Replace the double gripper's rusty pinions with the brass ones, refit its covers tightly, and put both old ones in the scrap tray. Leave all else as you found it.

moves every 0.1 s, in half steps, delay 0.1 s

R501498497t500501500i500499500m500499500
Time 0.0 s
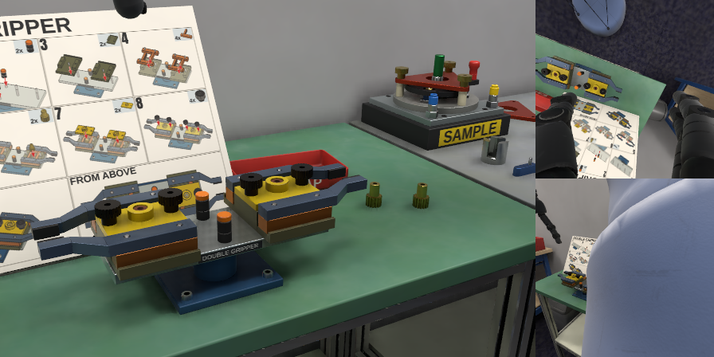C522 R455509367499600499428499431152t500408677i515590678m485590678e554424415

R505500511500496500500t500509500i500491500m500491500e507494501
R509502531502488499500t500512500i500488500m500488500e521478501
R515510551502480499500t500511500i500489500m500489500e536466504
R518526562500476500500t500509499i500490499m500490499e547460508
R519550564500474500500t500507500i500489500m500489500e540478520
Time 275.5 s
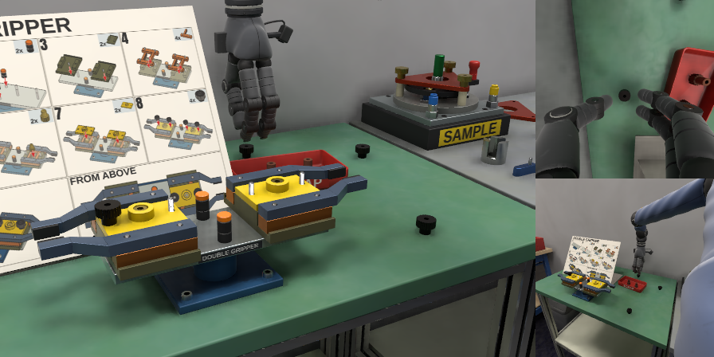C522 R492573502500600500541500409039t500469676i515530678m485530678e595457478

R497534499i500495500m500495500
R499532498501500502500t500505500i500495500m500495500
R501524497t500504500i500495500m500495500
R501514497t500504500i500495500m500495500
Rt500504500i500495500m500495500
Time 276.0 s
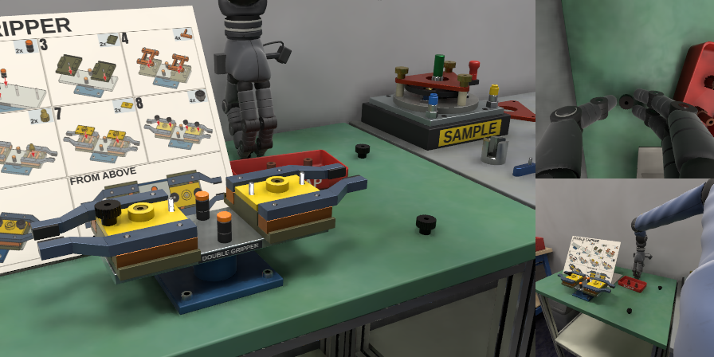C522 R491582503500600500541500409023t500476676i515522678m485522678e594462480

Rt500504500i500495500m500495500
Rt500504500i500495500m500495500
Rt500504500i500495500m500495500
Rt500501500i500499500m500499500
R501498497t500503499i500498499m500498499
Rt500505498i500497498m500497498
R501494497
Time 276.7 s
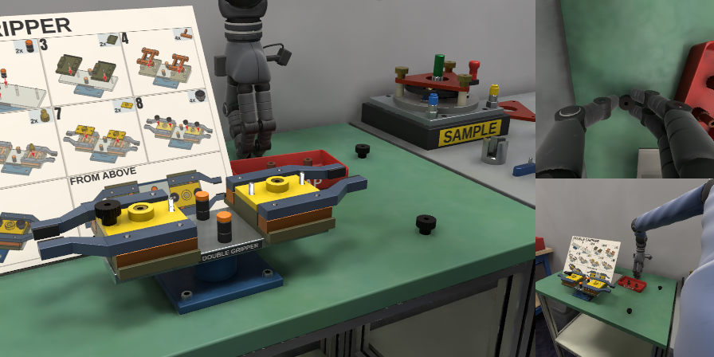C522 R491582503500600500541500409015t500480677i515518678m485518678e594462480

R501486497t500506498i500496499m500496499
R498478496
R498470496
R500454496500496500500i500495499
R504434494500494500500e498464483
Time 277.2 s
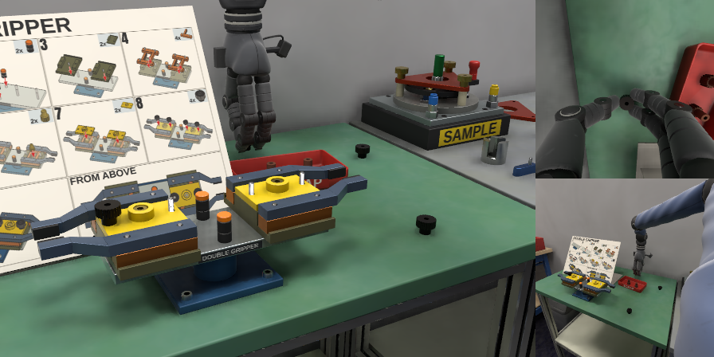C522 R491576503499600500543500410014t500481676i515518678m485517678e595458479

R507414483500492500500
R512402467502488499500
R522408446501484497500
R530422426499482498500
R538444407499482498500e542458490
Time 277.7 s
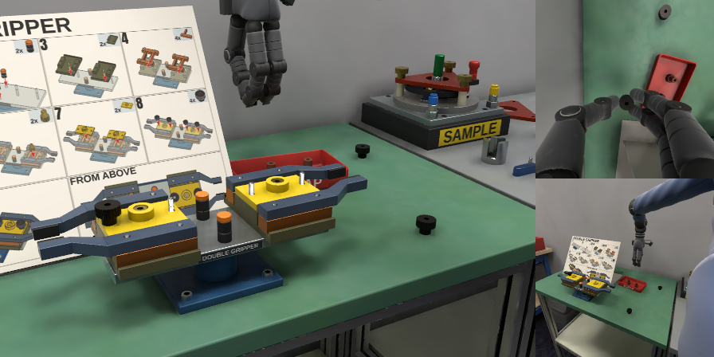C522 R496553492499600501553501415014t500481676i515518679m485517678e603443474

R544464392499484498500e542466494
R543482382499484498500e537476497
R537494380497482499500e523486497
R523498374497482499500e506490495
R507498373497482499500e486492489
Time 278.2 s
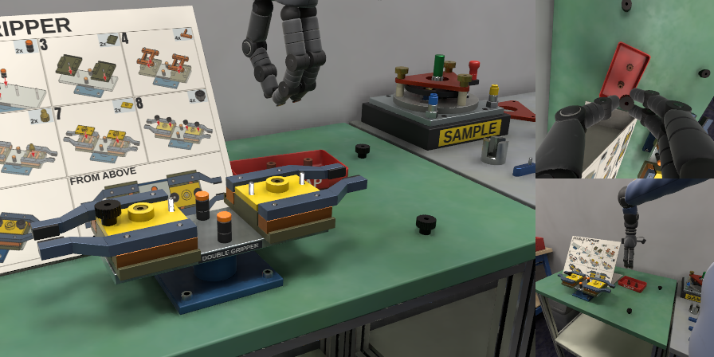C522 R506549461499600501566502425014t500481676i515518679m485517678e612435472

R486498372497482499500e461492482
R471498373497484499500e443494473
R454498380497484499500e429496467
R443500383497482499500e418498459
R433500391497482499500e412500455
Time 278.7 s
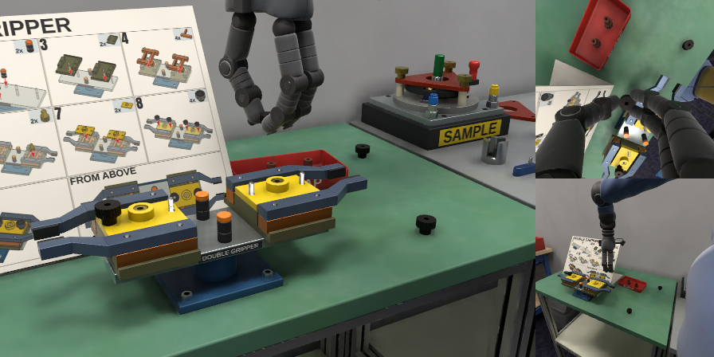C522 R498548432499600501576501435014t500481676i515518679m485517678e601432465

R431500396498482501500e413504452
R434500406498484501500e419506452
R441504416500484500500e427508454
R448506428498486501500e439510459
R457508439498490501500
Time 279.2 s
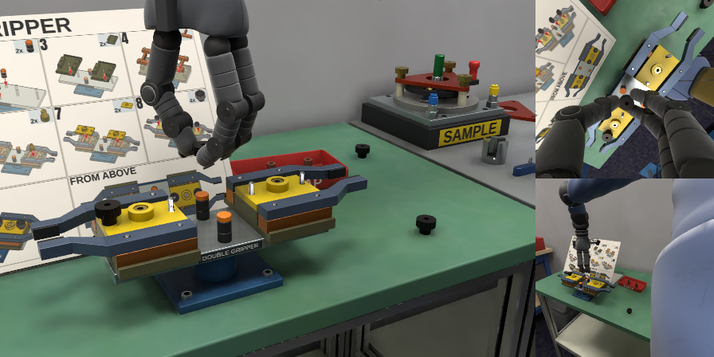C522 R480550405501600500586500449014t500481676i515518679m485517678e575432449

R469512453
R480516470
R489512483
hold
hold
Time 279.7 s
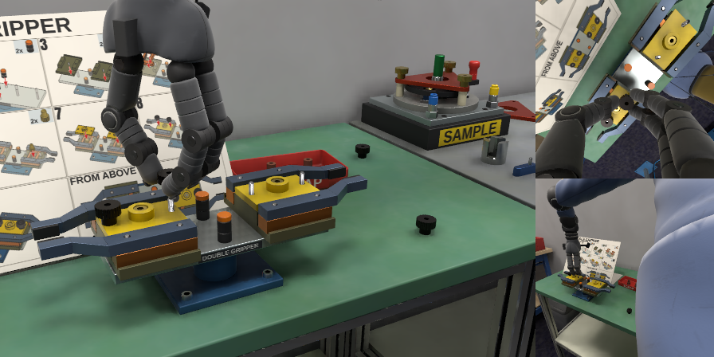C522 R474553398500600500587500451014t500481676i515518679m485517678e568434445

hold
R501498497501500502500
R501500497
R500502496
R498506496
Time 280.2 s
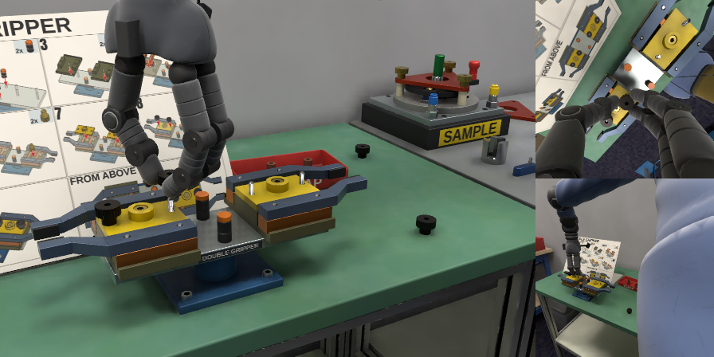C522 R474554398499600500587501451014t500481676i515518679m485517678e569435445

R499508498
R501508497
R501508497
R501508497
R500510496
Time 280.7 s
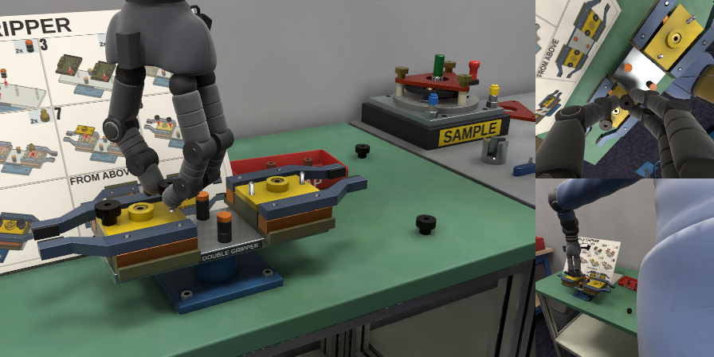C522 R474556398499600500587500451014t500481676i515518679m485517678e568436446

hold
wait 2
R501498497
R501498497500502500500
R501498497500530500500
R501498497502564499500e493520513
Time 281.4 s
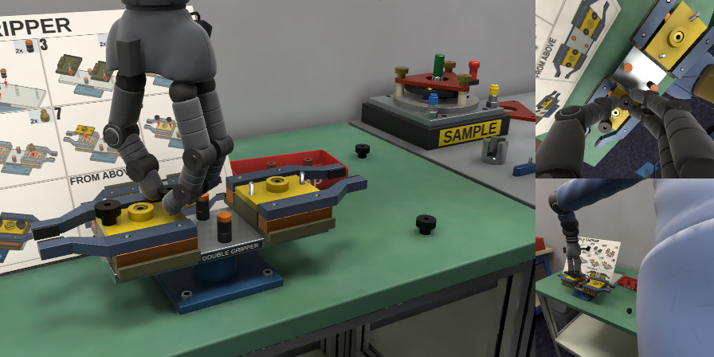C522 R474557398499600500585500448014t500480677i515517678m485517678e567438447

R502498499502580499500
R501498497501576502500
R501498497501550502500
hold
hold
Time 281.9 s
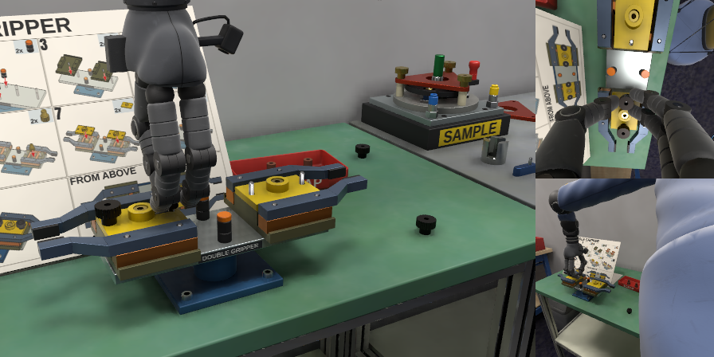C522 R475557398499600500543501410014t500480677i515517678m485517678e566442450

hold
Rt500503499i500497499m500499500
Rt500501500i500499500m500499500
Rt500499500i500501500m500501500
Rt500497500i500503500m500503500
Rt500496500i500504500m500504500
Rt500493500i500509500m500509500
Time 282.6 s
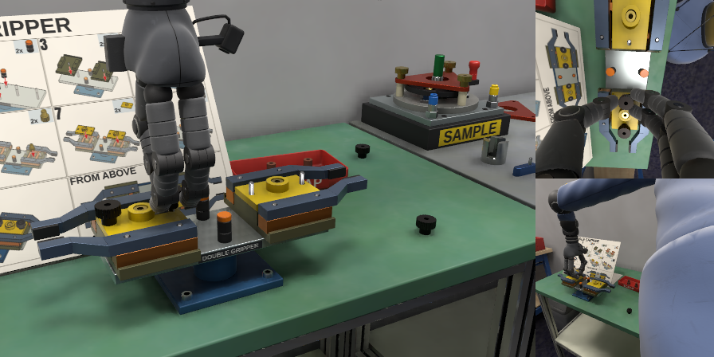C522 R474557398499600501544501410019t500477677i515519679m485519678e566442450

Rt500489500i500513500m500513500
Rt500491500
Ri500506500
hold
hold
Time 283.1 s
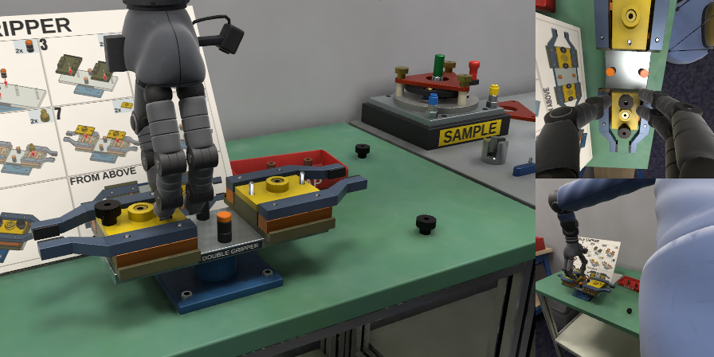C522 R474557398499600501544501410042t500467677i515531679m485532678e566442450

hold
R502496499494516496500
R503490501478550493500e516540544
R502488504470576493500e533564573
R505488504469584496500e546576586
R505490502476584501500e549572578
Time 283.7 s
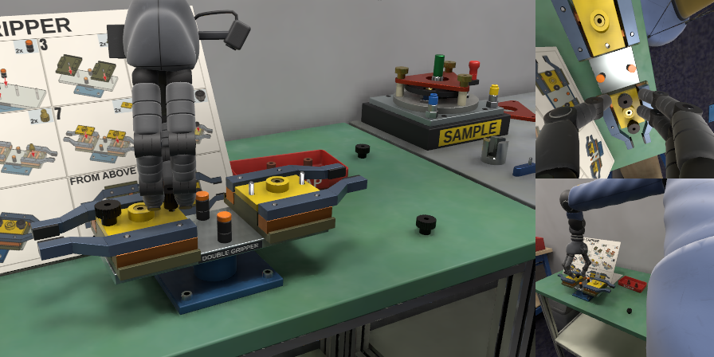C522 R475555399499598482496482402042t500467677i515531679m485532678e573453463

R504494498489584501500e542556560
R495498498496568502500
R477498503500536500500
R458500497
R443500475
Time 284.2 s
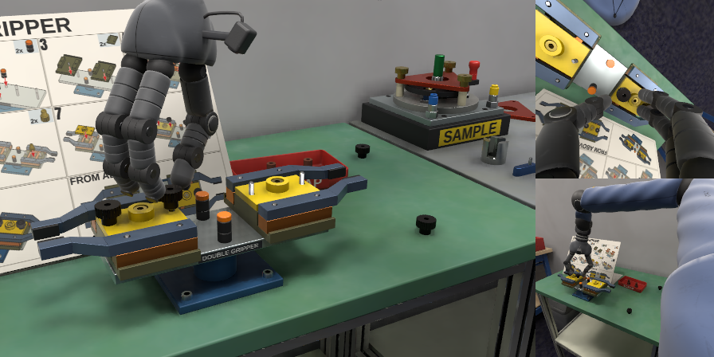C522 R470555399489597479452476415042t500467677i515531679m485532678e575461469

R452500464
R487500466e481498485
R519502484
R532500506
R533498512
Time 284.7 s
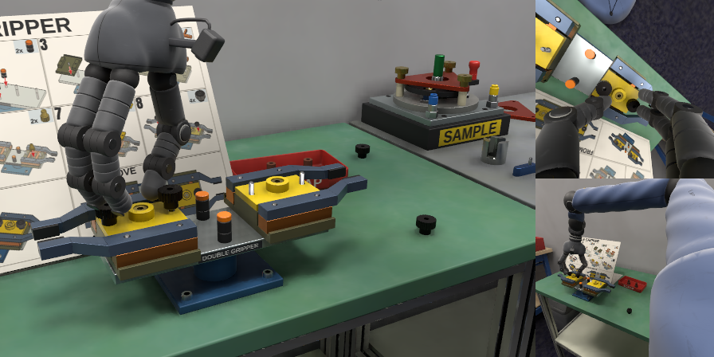C522 R467555395488597480452477415042t500467677i515531679m485532678e571461466

R537498501
R537498485t500501499
R529498474t500503499
R518498466t500505499
R506498459t500507499
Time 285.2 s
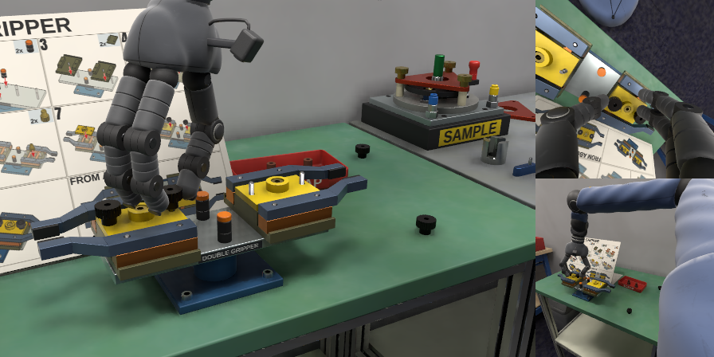C522 R476555393488597480452477415047t500462677i515531679m485532678e575461469

R502498461
R511494469t500509498
R520494499t500508498e520498512
R516494541t500501500e537498524
R494496564t500498501e529504521
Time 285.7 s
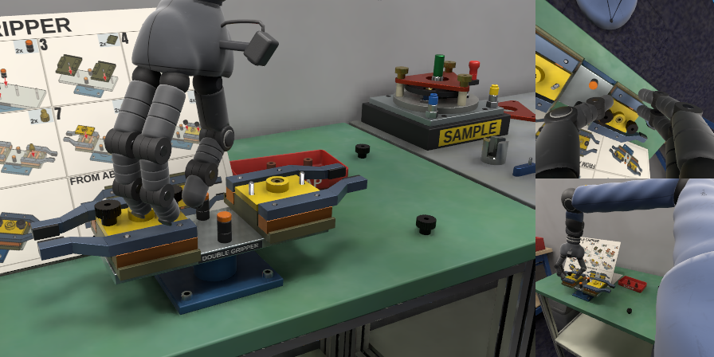C522 R479555391488597480452477415038t500471676i515531679m485532678e577461470

R458498558t500497501e496506502
R432500526e465504480
R427500484e445502463
R449500461t500499500
R488500463
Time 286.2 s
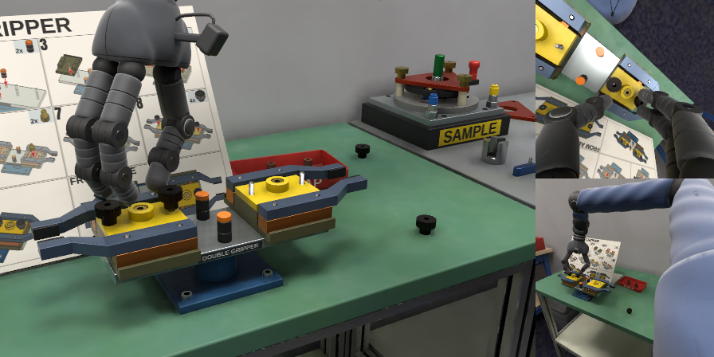C522 R464555396490597479452477415041t500468677i515531679m485532678e569461465

R519500484
R530500507
R533500512
R538500501
R537498485
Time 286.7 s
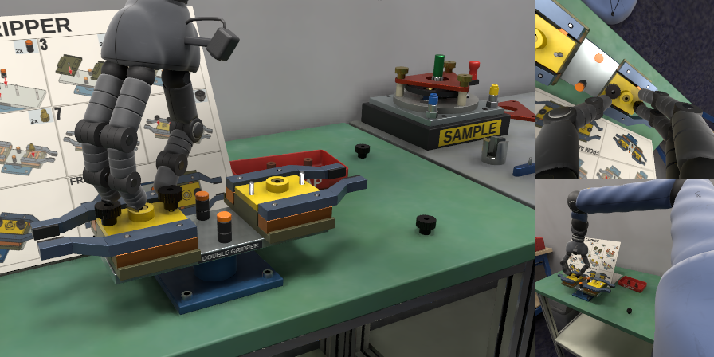C522 R471556396488597480453476415044t500465677i515531679m485532678e574462469

R528498472
R516498465e497500499
R504498460t500505499e489498492
R502498461t500507499
R513494469t500509499
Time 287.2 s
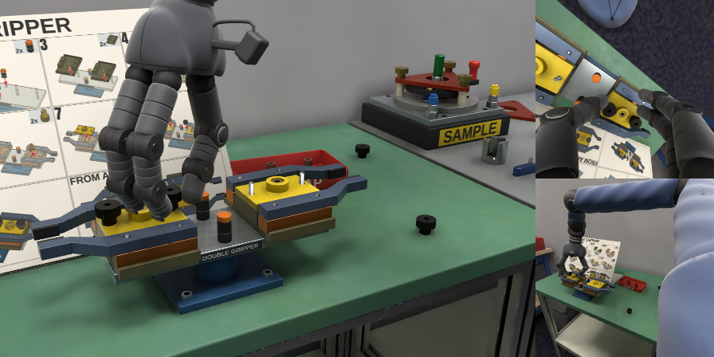C522 R476555389489597480452477415046t500463677i515531679m485532678e574461468

R519494497t500508499
R516496541t500502500
R494498564t500498500
R458498558e498504501
R432500526e466500477
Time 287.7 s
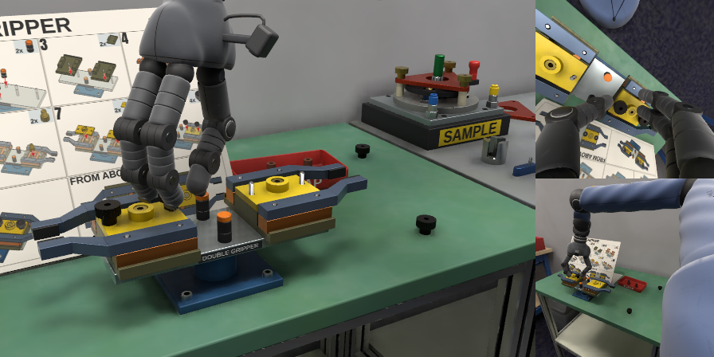C522 R475555399489597479452476415041t500468677i515531679m485532678e578462471

R427498484e445500463
R449498461e451502466
R487500462e479504486
R518502482e506506508
R530500507e522508520
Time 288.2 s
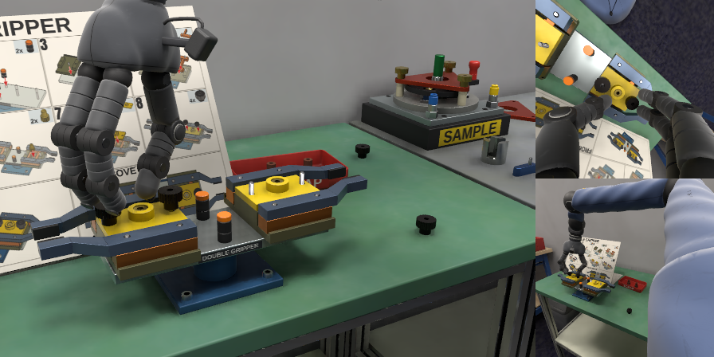C522 R466555394489597480452477415042t500467676i515531679m485532678e570461465

R533498512e527504522
R539500502
R537498485
R529498474
R518498464
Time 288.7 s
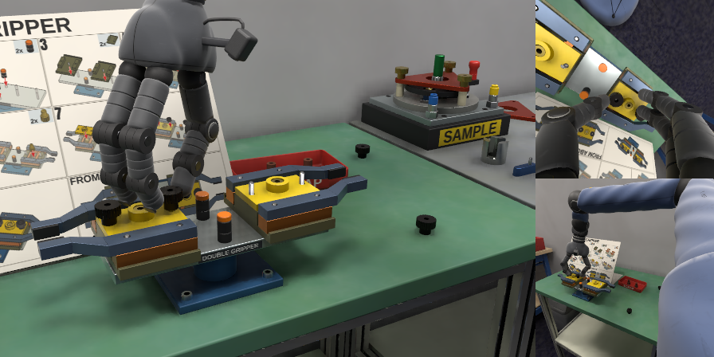C522 R475555394488597480453477415046t500463677i515531679m485532678e576461470

R506500459t500505500
R502498461t500506499
R511494469t500508499
R517494480t500508499
R513494491t500502500
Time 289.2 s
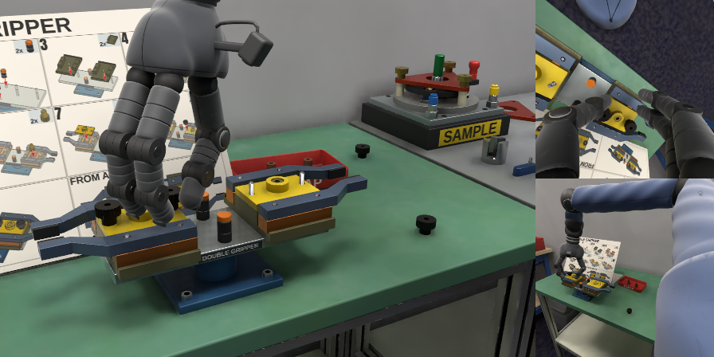C522 R477555387489597480452477415041t500468677i515531679m485532678e574461468

Rt500499500
Rt500497500
R500500496
hold
hold
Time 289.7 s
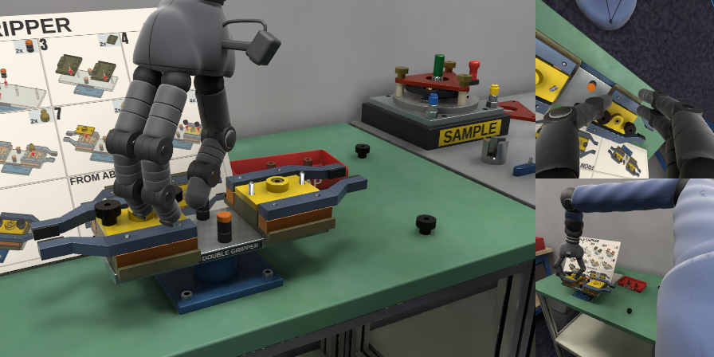C522 R478555387489597479452477415042t500467677i515531679m485532678e575462469

hold
R500498496
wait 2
R501498497
R501498502
R503498528e521500514
R501498560e535502525
R475498565499500503500e519506515
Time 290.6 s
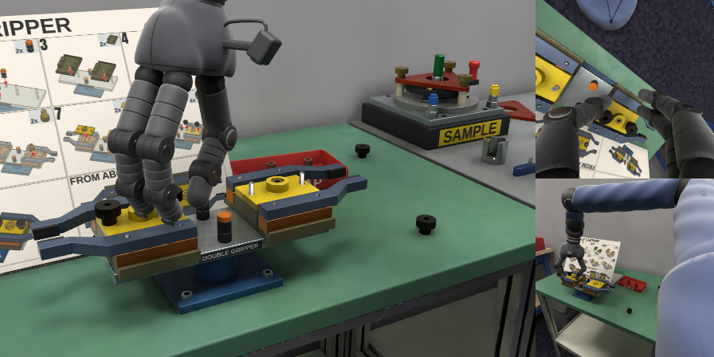C522 R479555391489597479452476415042t500467677i515531679m485532678e578461471

R443500547e482506491
R428500503e452502468
R432498467502500499500
R466500459
R504502473
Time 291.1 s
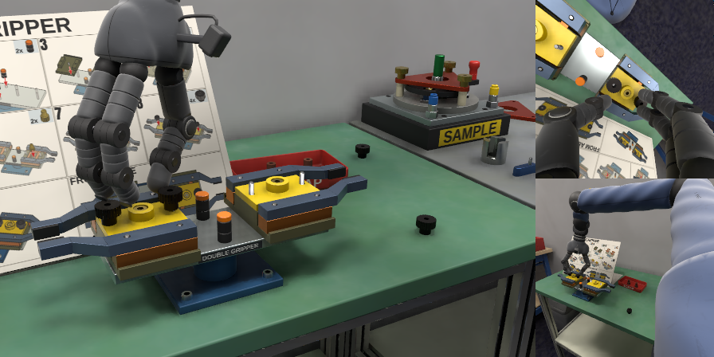C522 R464555395489597479453476415042t500467677i515531679m485532678e569462465

R528502497
R533500512
R536500509
R539498493
R533498476
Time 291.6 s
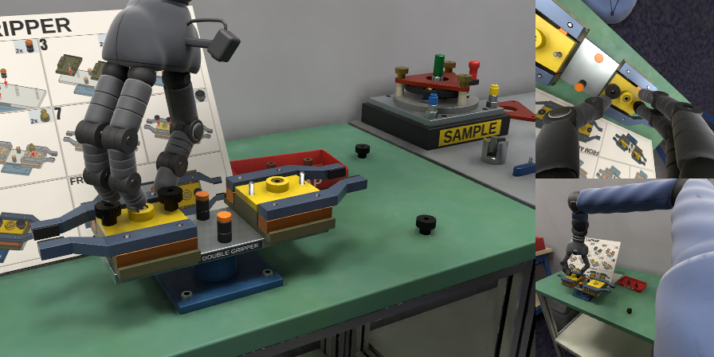C522 R470556396488597479453476415043t500466677i515531679m485532678e574462469

R524498468
R512498462t500505500
R501498459t500507499e487498491
R507496465t500508499
R518494477t500509498
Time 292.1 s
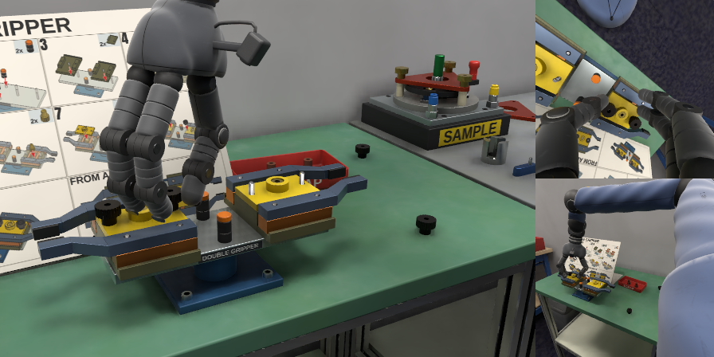C522 R476555389488597479452476415046t500463677i515531679m485532678e574461469

R519494520t500504499
R508496559t500499500
R476498564
R442500545e480502488
R428500503e454498467
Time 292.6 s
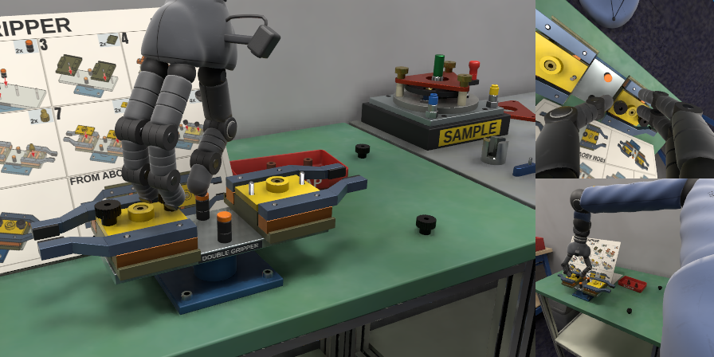C522 R475555398488597479453475415041t500468676i515531679m485532678e577462471

R432498467t500499500e443500459
R467500461
R506502472
R529500494
R533500512
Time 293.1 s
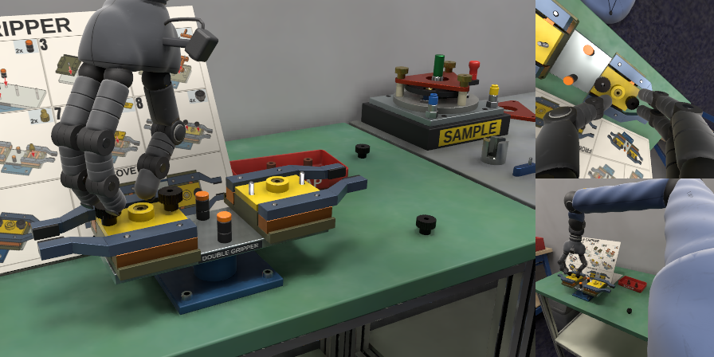C522 R466556394488597479453476415041t500468676i515531679m485532678e571462467

R536500509
R538498492
R531496477t500501500
R524498468t500503500
R512500462t500505500
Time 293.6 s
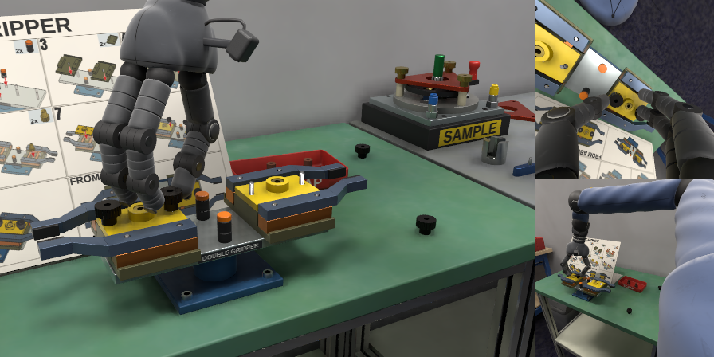C522 R475555394488597479453476415047t500462677i515531679m485532678e576462470

R501500459t500507499e486498489
R507496465t500508499
R518492477t500509498
R519494520t500504499
R508496559t500499500
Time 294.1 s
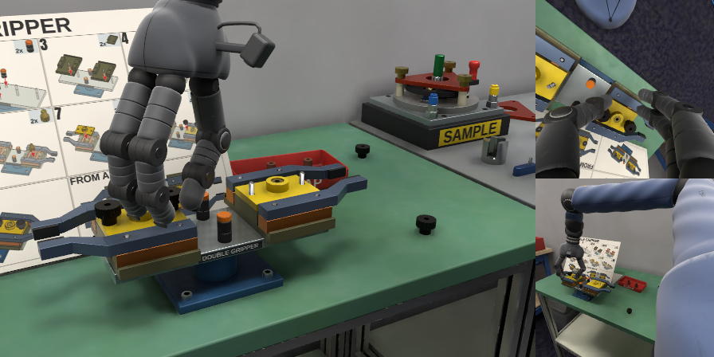C522 R478555387488597479453476415040t500469676i515531679m485532678e576461470

R476498566
R442500545t500497501
R426500504t500498500e452500468
R432498467e442496458
R468500460e465500475
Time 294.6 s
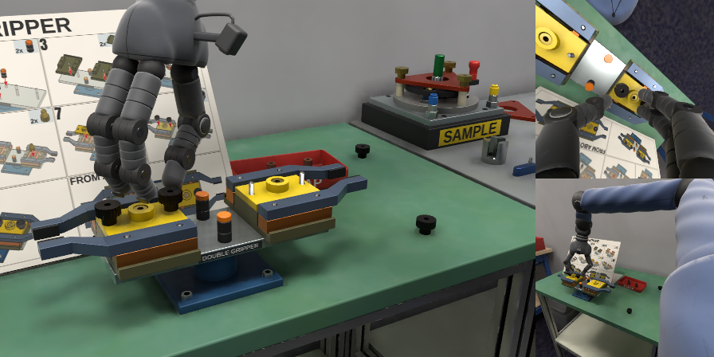C522 R467555398489597478453476415042t500467677i515531679m485532678e571462466

R506502472
R527500495
R532500510
R536500509
R539498493
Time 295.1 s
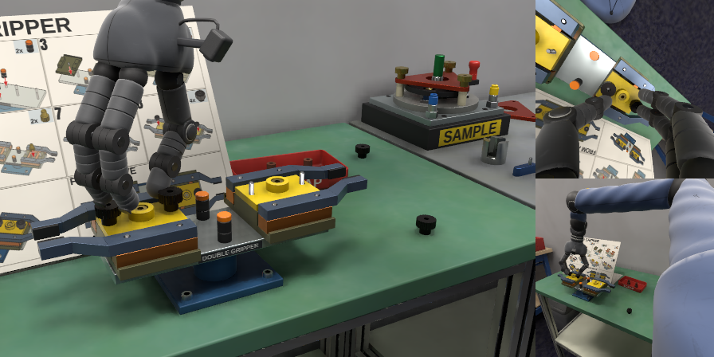C522 R469556396488597479453476415043t500466676i515531679m485532678e574462469

R534498478
R524498468t500503500
R510498461t500505500
R500498460
R507496465t500508499e495496494
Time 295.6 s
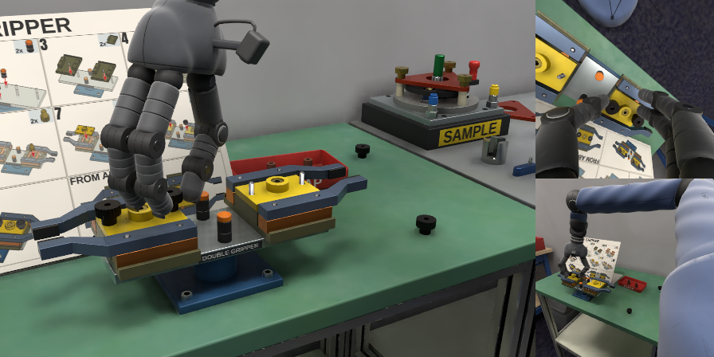C522 R476555391488597480452476415048t500461678i515531679m485532678e574463469

R518494473t500509499
R518494486t500505499
Rt500499500
hold
hold
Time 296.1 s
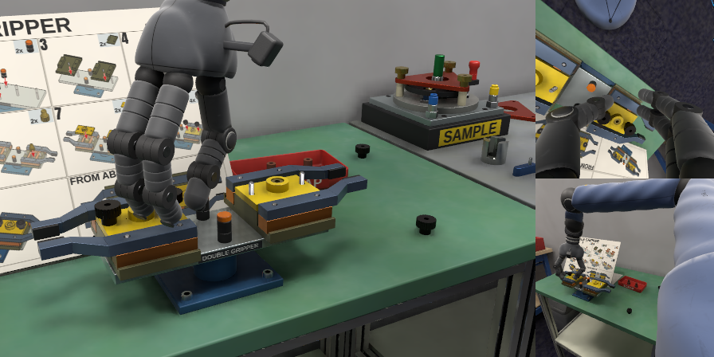C522 R479555387488597479453476415040t500469677i515531679m485532678e575461469

hold
Rt500499500
R502498513
R503498546
R488498565
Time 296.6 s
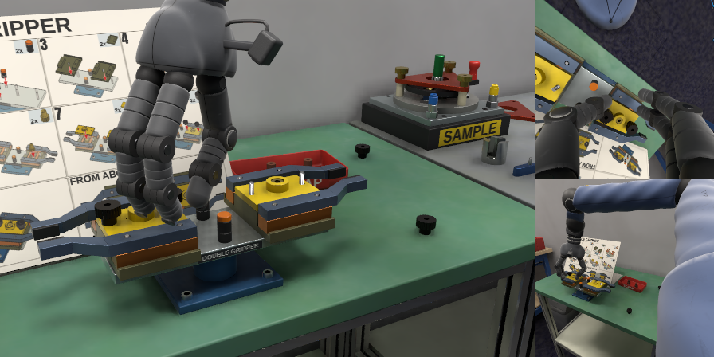C522 R479555391488597479453476415042t500467677i515531679m485532678e578462471

R458498558
R433500527
R427500484e447498462
R446500460e452496464
R485500463
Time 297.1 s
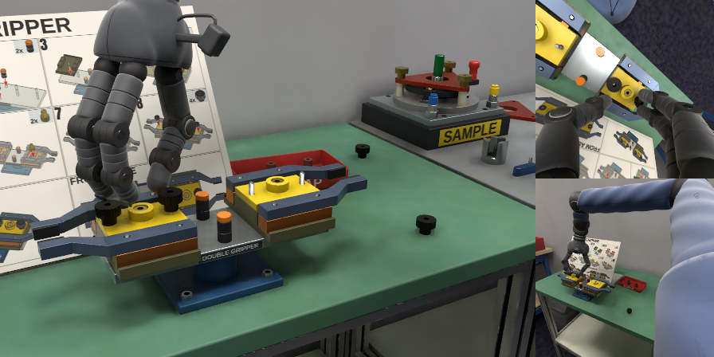C522 R464555396489597479453476415042t500467677i515531679m485532678e570462465

R519500484
R532500506
R533500512
R538500501
R537498485
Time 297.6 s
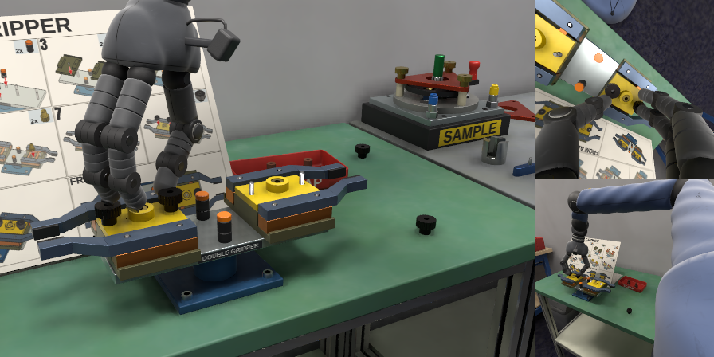C522 R471556396488597479453476415044t500465677i515531679m485532678e575462469

R528498472
R518498464t500504499
R506498459t500506499
R502498461
R511496469t500509498e500498500
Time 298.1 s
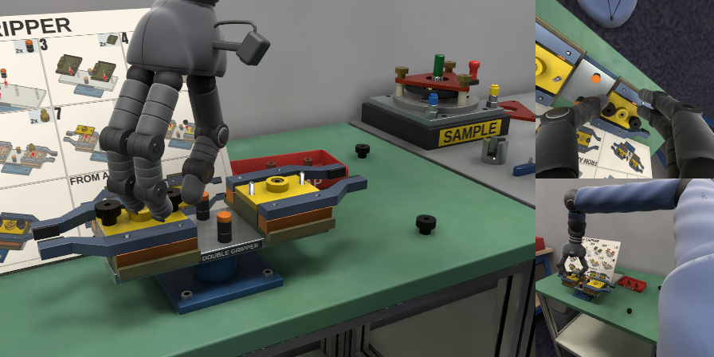C522 R476555389488597480452476415046t500463677i515531679m485532678e574463469

R519494497t500508498
R516494539t500502500
R494496564t500498501
R458498558
R432500526e467502479
